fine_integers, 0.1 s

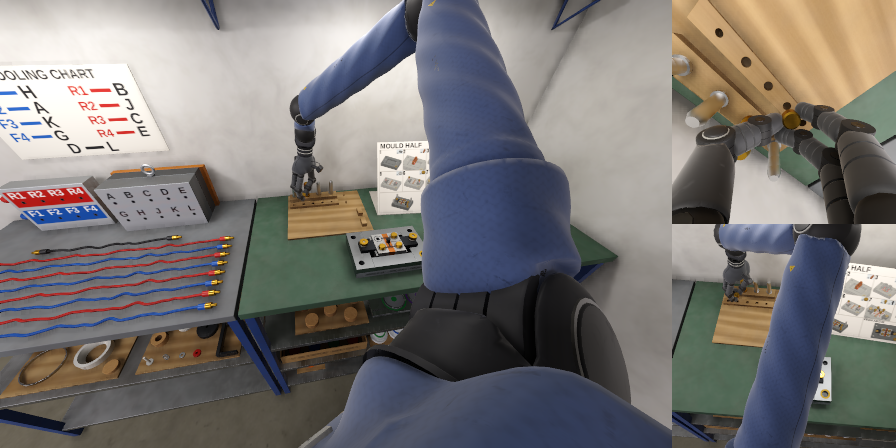R 820 -540 75, 7 9 -99, -20 98 7, 0, tips 0 -12 174, 15 23 180, -15 -1 171. Base. Head -44 40. Camera 119 -67 608, 55 -52 -65, -69 -72 0
81953,-53969,7522,-3014,30444,1200,0,0,-1169,17404,1517,2254,18047,-1517,-105,17102,0,0,0,-7610,6993

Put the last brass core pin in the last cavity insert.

81849,-53934,7651,-3010,30437,1199,32,0,478,16657,1517,-448,16997,-1517,-154,17155,3,0,-2,-7597,6994
